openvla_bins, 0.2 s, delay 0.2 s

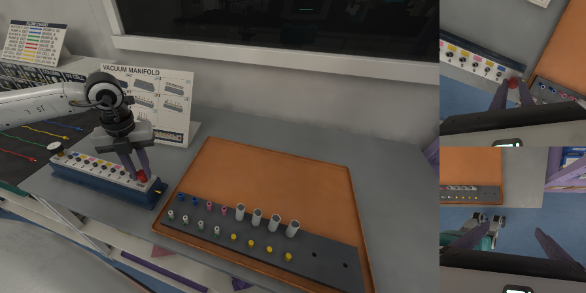R 389 105 74, 0 74 67, 89 30 -34, 128. L -228 81 546, 0 74 67, 98 -15 16, 26. Base. Head 27 42. Camera 532, 0 -74 -67

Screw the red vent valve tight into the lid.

128 128 128 128 128 128 255 128 128 128 127 192 186 1 128 128 128 128 128
